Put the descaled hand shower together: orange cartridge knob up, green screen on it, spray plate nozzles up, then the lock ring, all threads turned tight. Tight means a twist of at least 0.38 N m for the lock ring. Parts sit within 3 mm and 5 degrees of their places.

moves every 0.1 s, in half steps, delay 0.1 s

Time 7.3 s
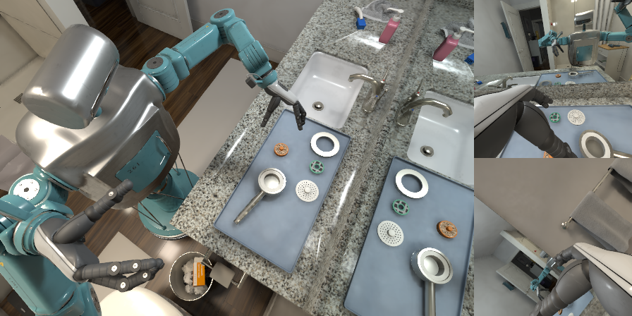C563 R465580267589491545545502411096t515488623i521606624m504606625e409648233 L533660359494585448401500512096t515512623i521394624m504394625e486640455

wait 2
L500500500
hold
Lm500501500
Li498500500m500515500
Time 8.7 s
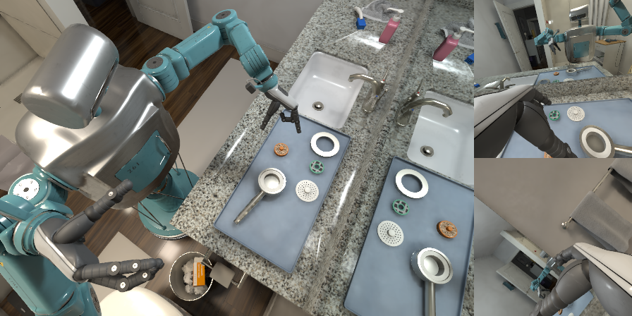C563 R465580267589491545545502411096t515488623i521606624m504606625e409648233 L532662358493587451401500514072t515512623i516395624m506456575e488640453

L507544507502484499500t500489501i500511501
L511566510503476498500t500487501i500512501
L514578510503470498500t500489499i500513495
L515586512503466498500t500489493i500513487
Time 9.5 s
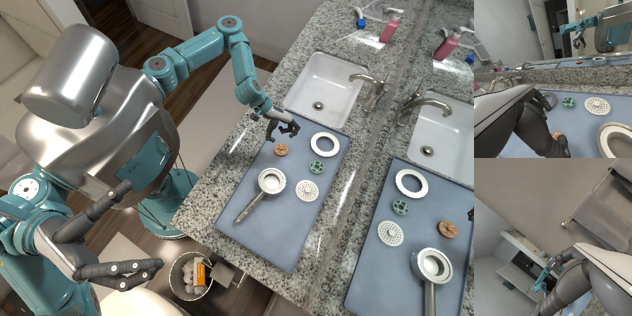C563 R465580267589491545545502411096t515488623i521606624m504606625e409648233 L538688362512589455402502479032t516486611i516423609m506457575e491645450

L514578510503468498500t500494498i501503499m500500499e526520467
L510558508503476498500t500499499i500502500e521518473
L506540506502484499500t500499500e513514480
L505522504502492499500
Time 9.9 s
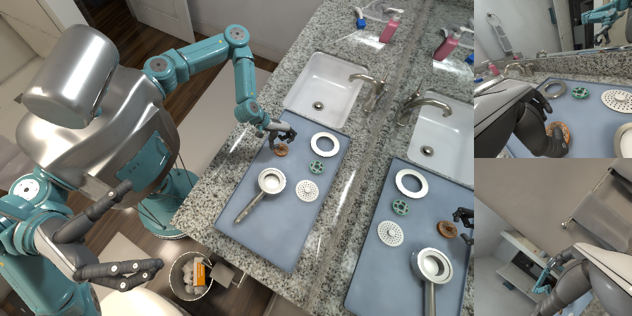C563 R465580267589491545545502411096t515488623i521606624m504606625e409648233 L541704365522589461409504459020t517478606i517430607m506456574e496650444

L504512502502496499500t500497500
L500506500t500495499i501506498m500500499
L500502500500498500500t500498500i500500499m500500501
Li500499500m500500501
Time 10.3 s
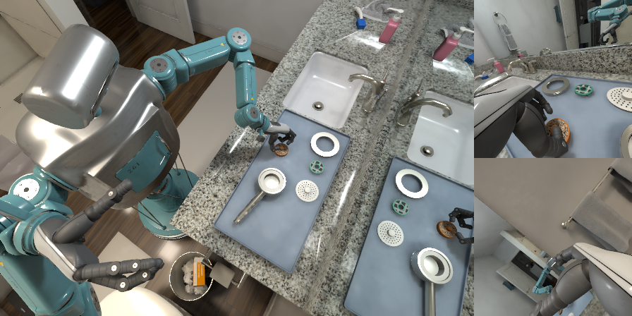C563 R465580267589491545545502411096t515488623i521606624m504606625e409648233 L542708365524590463411505455016t517476606i517432607m506456574e497651442

L500500500
hold
hold
L500502500
L498506501
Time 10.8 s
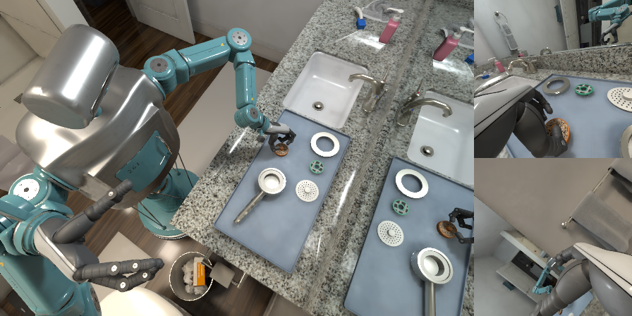C563 R465580267589491545545502411096t515488623i521606624m504606625e409648233 L542708365525590463411505454016t517475607i517431607m506457575e497651442

L497510502
L497512502
L498512504
L498512504
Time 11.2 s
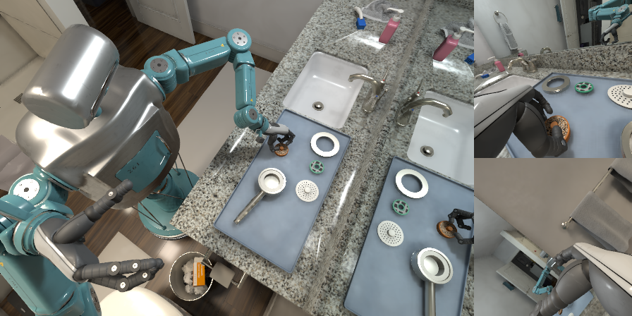C563 R465580267589491545545502411096t515488623i521606624m504606625e409648233 L541710365525589463411505454016t517475607i517431607m506457575e497652442

L499512503
L500512500
L500510500
L500508500
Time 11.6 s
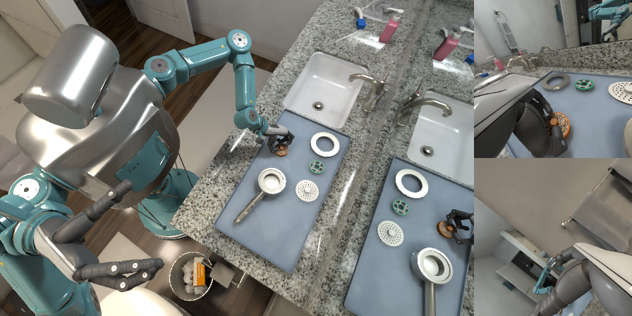C563 R465580267589491545545502411096t515488623i521606624m504606625e409648233 L541712366524590463411505454016t517475607i517431607m506457575e497652442

L500508500
L500508500
L500508500
L499508498
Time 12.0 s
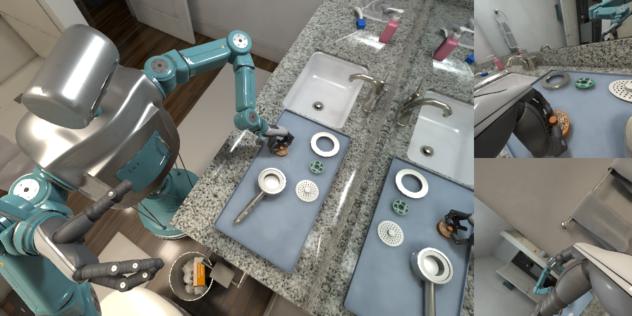C563 R465580267589491545545502411096t515488623i521606624m504606625e409648233 L541714366525589463411505454016t517475607i517431607m506457575e497653442

L500500500
hold
L500500500t500501500
Lt500501500
hold
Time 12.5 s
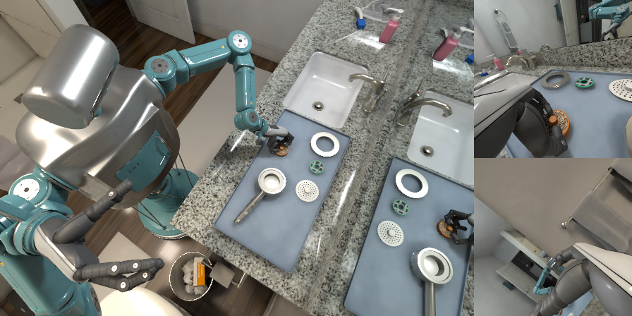C563 R465580267589491545545502411096t515488623i521606624m504606625e409648233 L541714366525590463411505454016t517475606i517431607m506457575e497653442

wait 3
L500504500
hold
hold
Lt500500501
hold
Lt500498501i500502501
Lt500495500i500505500
hold
L500502500i501505500
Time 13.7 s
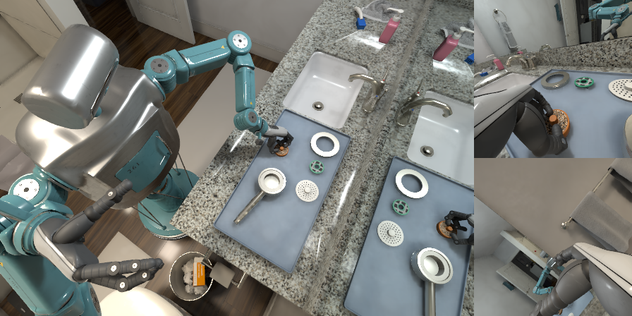C563 R465580267589491545545502411096t515488623i521606624m504606625e409648233 L541714366524589463411505454012t518472606i517434608m506457575e497653442

Li501505500
Lt500498500i501505500
L500502500i500501500
Lt500497501i500499500
Lt500497501
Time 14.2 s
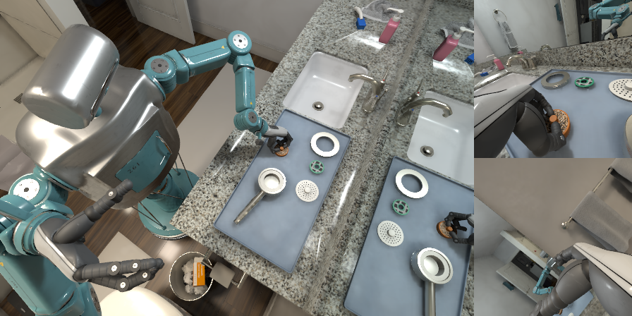C563 R465580267589491545545502411096t515488623i521606624m504606625e409648233 L541715366524589463411505454006t518468606i518438608m506456575e497653442

Lt500496500
Lt499498500
Lt499500499i500503498m500500499
Lt500498498i501505497m500500497
Lt500496498i501507497
L500500500t500498499i500504499m500500497
L500490500t500499500i500501500m500500497
L500480500m500500497
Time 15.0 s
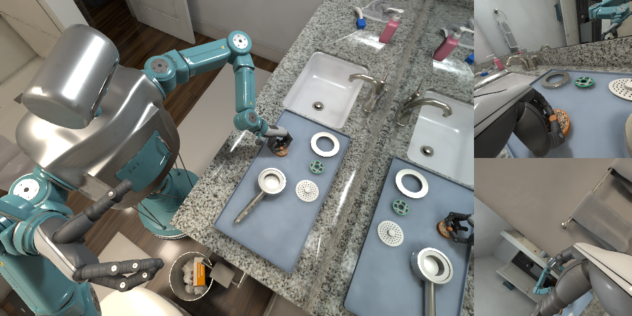C563 R465580267589491545545502411096t515488623i521606624m504606625e409648233 L541715366524590463411505454004t518467606i518439607m506456571e497653442

L500470500m500500497
L500462500t500498499i500503499m500500497
L500448496500502500500
L496440486500504500500
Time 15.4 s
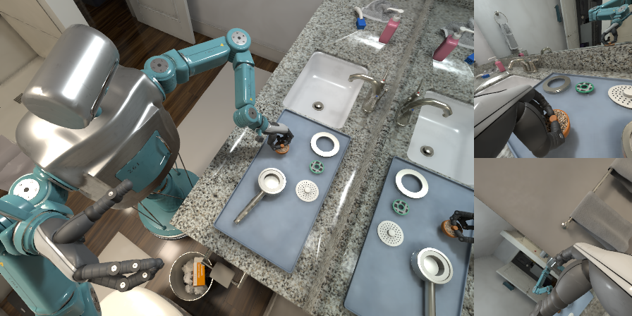C563 R465580267589491545545502411096t515488623i521606624m504606625e409648233 L541708366524590463411505454004t518467606i518439608m506456567e496652443

L489452460500512500500t500497499
L480472435500518500500
L475488419500522500500t500496499i500504499m500499499e530502450
L472498414500524500500t501495498i501504498m500499498e531502445
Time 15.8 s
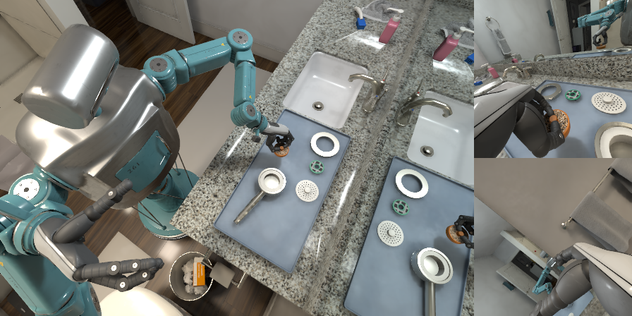C563 R465580267589491545545502411096t515488623i521606624m504606625e409648233 L537699356521590461407505463004t518467606i518440608m506456566e498650439

L472500414500526500500t501496498m500499498e529502444
L473502416500526500500t500498499i500502499e526504443
L477504427500520500500m500500501
L480510442498514501500
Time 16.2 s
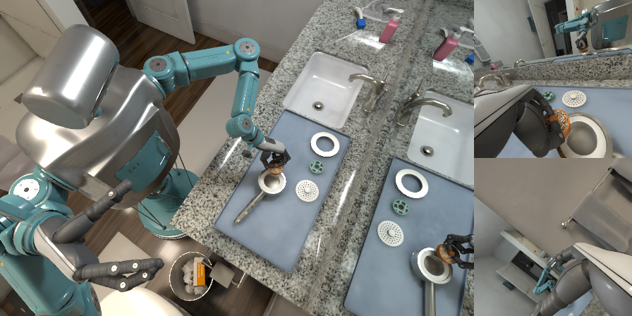C563 R465580267589491545545502411096t515488623i521606624m504606625e409648233 L531699338513590458402505480004t518467606i518440608m506455564e504650428

L486516459498508501500m500501502
L491520475500504500500
L496516486
L498510494
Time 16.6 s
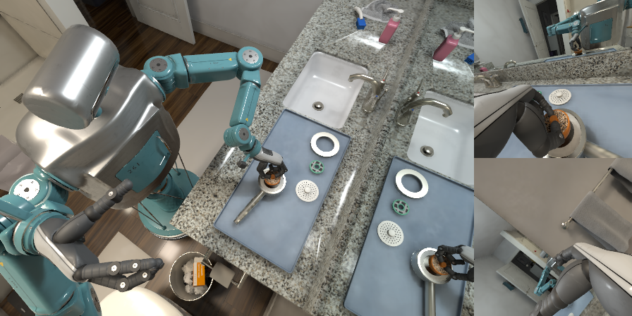C563 R465580267589491545545502411096t515488623i521606624m504606625e409648233 L528703330511590457401505485004t518467606i518440608m506456566e507653420

hold
L499502498
hold
hold
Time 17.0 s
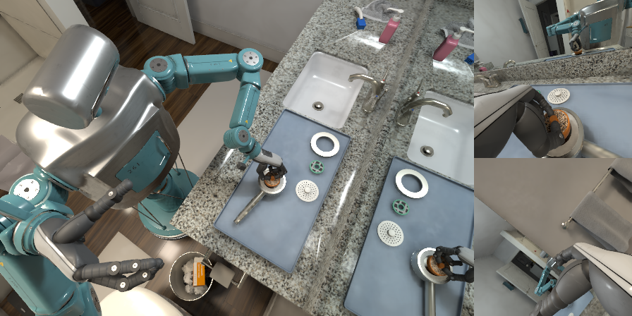C563 R465580267589491545545502411096t515488623i521606624m504606625e409648233 L528704330511590457401505485004t518467606i518440608m506456566e507654419

hold
L501502502498500504500
L501506502498500511500
L503508501498500515500
L502506499498500515500
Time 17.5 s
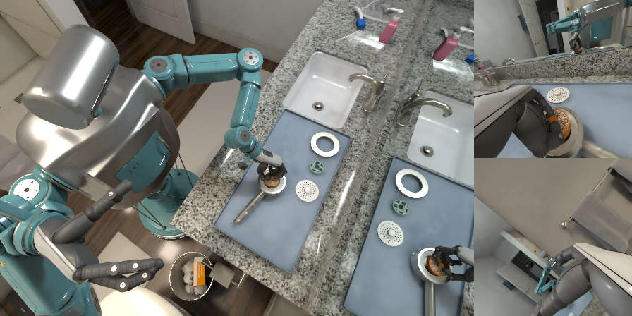C563 R465580267589491545545502411096t515488623i521606624m504606625e409648233 L528704330508590456401501485004t518467606i518440608m506456566e507654419

L503506501499500513500
L503506501
L504504502500500500500
L503502501501500497500
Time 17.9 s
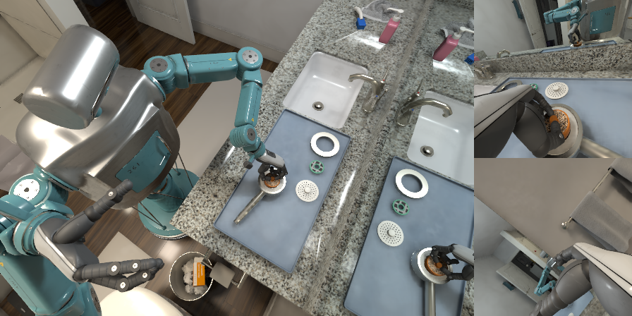C563 R465580267589491545545502411096t515488623i521606624m504606625e409648233 L528706330500590455401493485004t518467606i518440608m506456566e507654420

L502502499501500494500
L500504500501500490500
L498504501501500487500
L497504499501500487500
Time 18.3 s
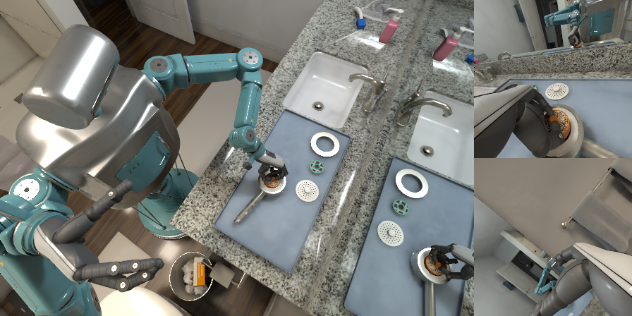C563 R465580267589491545545502411096t515488623i521606624m504606625e409648233 L529706330504590456401497485004t518467606i518440608m506456566e507654420

L497506499501500490500
L497508499500500493500
L497510499502500496500
L499512498502500499500t501497499
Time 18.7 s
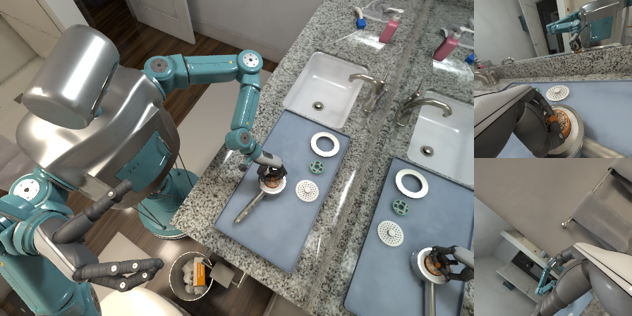C563 R465580267589491545545502411096t515488623i521606624m504606625e409648233 L529707330511589456401504485004t518467606i518440608m506456566e506656419

L500514500t501496499i501503499m500500499e501498497
L500516500m500499498
L500516500t501495498i501504498
L500516500t500495498i500505498m500499498
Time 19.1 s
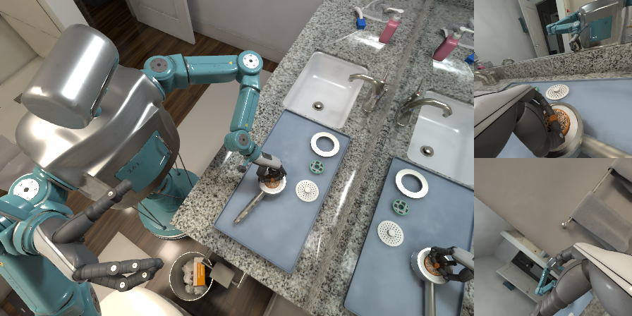C563 R465580267589491545545502411096t515488623i521606624m504606625e409648233 L528709330511589457401505485004t518466606i518439608m506456565e507656418

L501514502
hold
Lm500500499
hold
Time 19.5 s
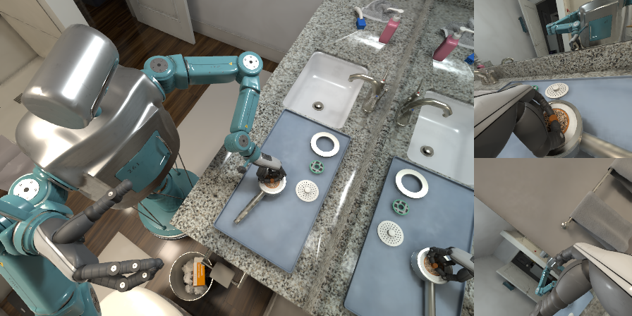C563 R465580267589491545545502411096t515488623i521606624m504606625e409648233 L528710330511589457401505485004t518466606i518440607m507455563e507657418

hold
L500500500500500500500
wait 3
L500502500t500497499i500503499
L500504500t500499500i500501500
L501506502t500501500i500499500
Lt500502500i500498500
Lt500503501i500497500
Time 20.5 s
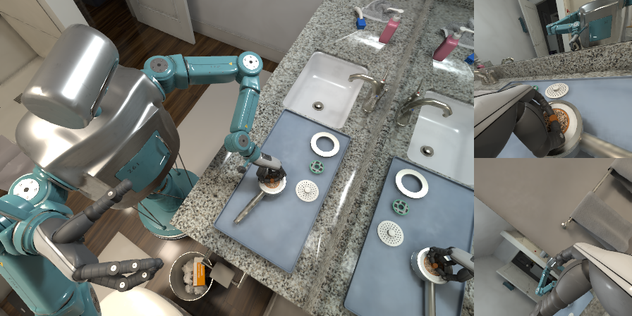C563 R465580267589491545545502411096t515488623i521606624m504606625e409648233 L528711330511589456401505486005t519467606i518439607m507455563e506657418

L500506500t500504502
Lt499504501i499496500
Lt499505501
Li499497500
hold
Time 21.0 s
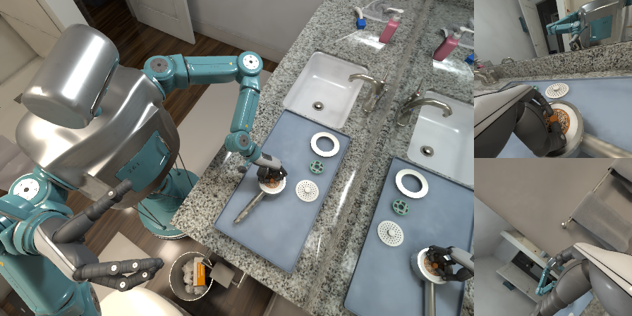C563 R465580267589491545545502411096t515488623i521606624m504606625e409648233 L529710330511589456401505485009t519469606i518435607m507455563e506657418

L497504499t499504501
L497500499
L497494499t498505501
L497490499t498502500m500502511
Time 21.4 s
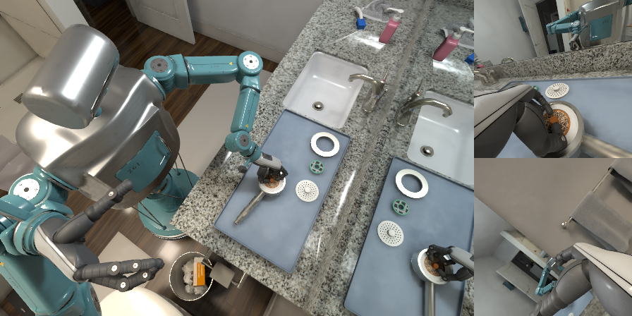C563 R465580267589491545545502411096t515488623i521606624m504606625e409648233 L529710330511589457401505485012t519471606i517433607m507455563e506657419

L499488498t499498499i500503499m500502510
L500490500t500494498i501505498m500500504
L500494500i501505498m500500497
Lt500502501i500499501m500500502
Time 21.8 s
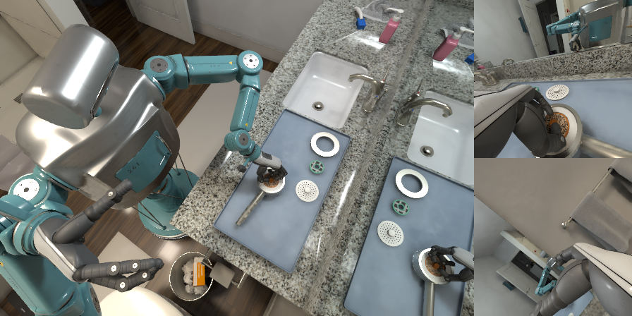C563 R465580267589491545545502411096t515488623i521606624m504606625e409648233 L528708330511589457401505486007t517469605i518437606m507457571e507656419

L502498499i499497502m500500505
hold
hold
Lt500496500i500504500
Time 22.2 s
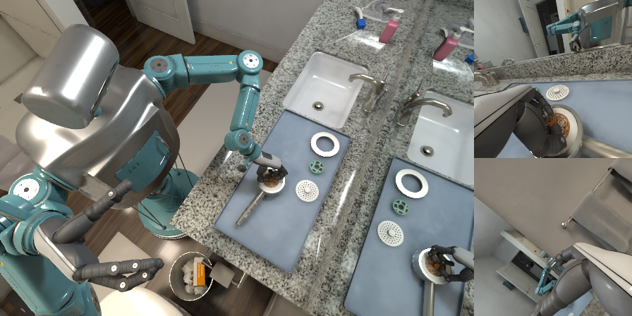C563 R465580267589491545545502411096t515488623i521606624m504606625e409648233 L528708330511589457401505485011t517472606i517435608m507457574e507656419

L499498498
L499496498t500496500i500505500
L499498498t500497500i500505500
L500504500i500505500
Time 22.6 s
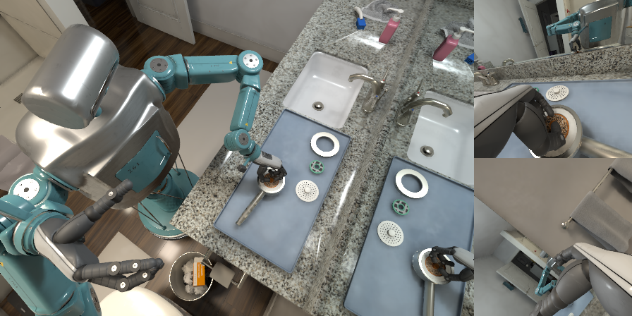C563 R465580267589491545545502411096t515488623i521606624m504606625e409648233 L528707329511589457401505485005t517468606i518439608m507457575e507656418

L500508500t500498500i500505500
L500510500t500498500i500505500
L500514500t500498501i501505500
L500516500t500497501i500500499
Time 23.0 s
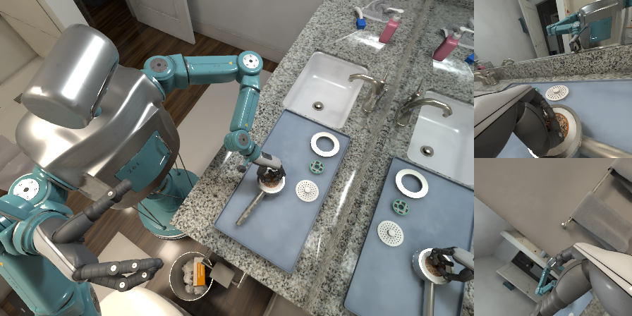C563 R465580267589491545545502411096t515488623i521606624m504606625e409648233 L528708329511589456401506485000t518465606i519445608m507457575e507656418

L500516500i500498500
L498512501t500497500
L499514503t500497500
L501518502t499497501
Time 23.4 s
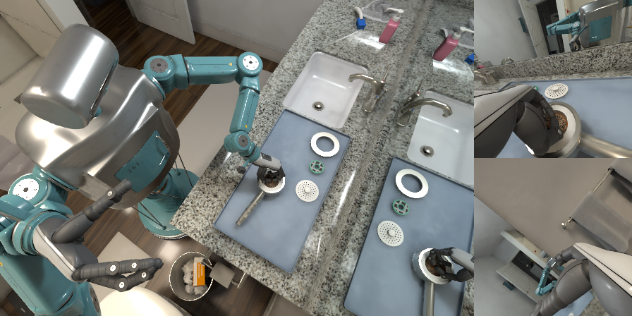C563 R464580267589491545545502411096t515488623i521606624m504606625e409648233 L528710329511589456401506485000t519461605i519444608m507456575e506657418

L501520502
L501522502t499498502
L503502501501500502500t499501502
Lt499501501i500502500m500500499
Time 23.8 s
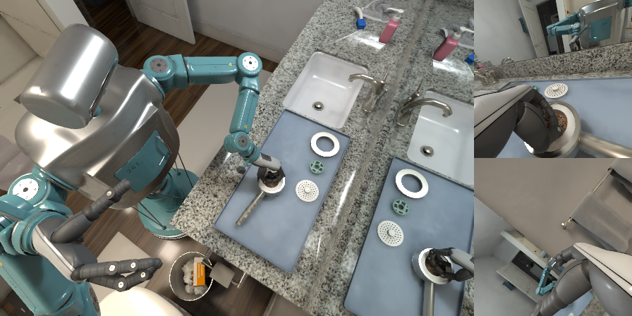C563 R464580267589491545545502411096t515488623i521606624m504606625e409648233 L528711329512589456401506486000t519457605i519444607m507456575e506658418

L502502499t499498499i501505498m500500497
Lt499495497i501507496
Li501506497m500500497
Lm500500497
L499496503t500496498
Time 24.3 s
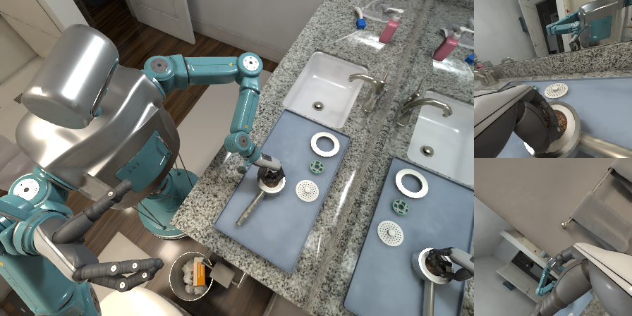C563 R465580267589491545545502411096t515488623i521606624m504606625e409648233 L528711329511589456401505486000t519457605i519446607m507456572e506658418

L501478502503500501500t499501500i500500499m499500500
L507458503t499510502i499491500m500500502
L523454509509506499500t499516502i498486501m500500502
L545462519516510499500t499514502i498488501m500500502
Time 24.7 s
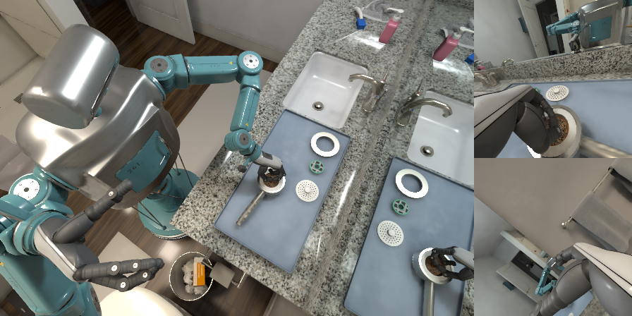C563 R465580267589491545545502411096t515488623i521606624m504606625e409648233 L529706330511590457401505486000t518460605i519444607m506456570e507656419

L564476526524516501500t500509502m500500502
L577486532531518500500t500504500m500500503e501468509
L582490536532520499500m500500502e501472502
L583490535532520499500t500500499e502476499
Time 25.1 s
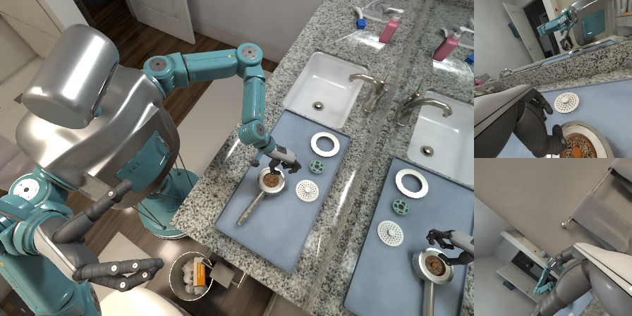C563 R465580267589491545545502411096t515488623i521606624m504606625e409648233 L541701335508596472400507497014t517474608i517432608m506457573e507649421

L582492536531520500500e503480493
L581498534529520498500e504486488
L574522531522516498500e505500485
L563546529516510499500
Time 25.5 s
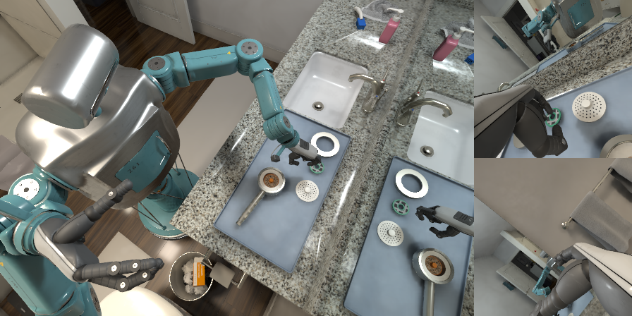C563 R465580267589491545545502411096t515488623i521606624m504606625e409648233 L558699343506600492401507513015t517474607i517432608m506457574e507645420

L542548521509506499500
L524536511
L511522507
L505514504
